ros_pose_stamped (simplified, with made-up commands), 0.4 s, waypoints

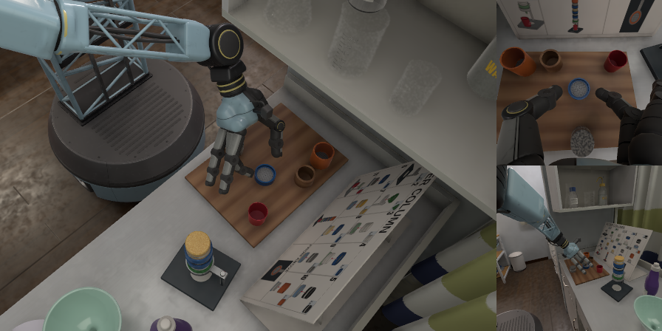R 704 -58 66, 61 -9 -79, -14 -99 1, 61, tips 0 -43 175, 30 124 157, 0 41 178, -30 125 157. Camera 968 -471 909, -28 39 -87, 74 67 6
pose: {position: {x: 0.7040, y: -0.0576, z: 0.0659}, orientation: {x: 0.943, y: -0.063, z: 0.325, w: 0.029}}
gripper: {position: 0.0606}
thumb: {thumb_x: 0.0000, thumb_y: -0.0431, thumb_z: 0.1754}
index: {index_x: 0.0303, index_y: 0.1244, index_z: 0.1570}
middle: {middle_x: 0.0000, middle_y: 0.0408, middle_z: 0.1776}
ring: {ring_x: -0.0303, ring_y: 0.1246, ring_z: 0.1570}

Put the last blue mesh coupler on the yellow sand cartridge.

pose: {position: {x: 0.7157, y: -0.0594, z: 0.0374}, orientation: {x: 0.943, y: -0.062, z: 0.324, w: 0.029}}
gripper: {position: 0.0592}
thumb: {thumb_x: 0.0000, thumb_y: -0.0429, thumb_z: 0.1764}
index: {index_x: 0.0303, index_y: 0.1255, index_z: 0.1570}
middle: {middle_x: 0.0000, middle_y: 0.0408, middle_z: 0.1786}
ring: {ring_x: -0.0303, ring_y: 0.1248, ring_z: 0.1562}
